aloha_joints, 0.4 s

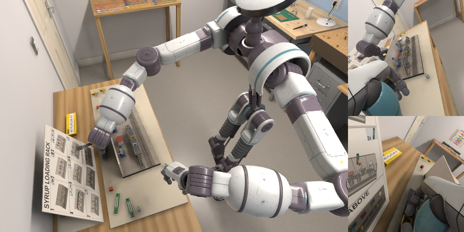R joints 95 1 -107 49 71 -99 139, 830 -9 917, 0 0 -100, 2 -100 0, 7, tips 24 37 133, 27 75 136, 8 54 80. L joints 39 79 -25 112 106 -66 -43, 541 400 1081, 0 0 -100, -42 91 0, 51, tips 22 -22 153, 30 -93 155, 6 -94 155. Torso joints 542. Base. Camera 686 809 1958, -21 -64 -74, -95 31 -1
[0.676, 1.381, -0.444, 1.957, 1.842, -1.151, -0.751, 0.43, 0.022, -0.022, 0.153, 0.030, -0.093, 0.155, 0.006, -0.094, 0.155, 1.651, 0.013, -1.874, 0.848, 1.235, -1.731, 2.427, 0.06, 0.024, 0.037, 0.133, 0.027, 0.075, 0.136, 0.008, 0.054, 0.080, 0.542, 0.000, 0.000, 0.000]

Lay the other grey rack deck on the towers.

[0.676, 1.382, -0.443, 1.956, 1.843, -1.151, -0.752, 0.43, 0.022, -0.022, 0.153, 0.030, -0.093, 0.155, 0.006, -0.094, 0.155, 1.749, 0.066, -1.851, 0.971, 1.269, -1.798, 2.410, 0.00, 0.025, 0.043, 0.131, 0.028, 0.070, 0.133, 0.008, 0.055, 0.078, 0.542, 0.000, 0.000, 0.000]
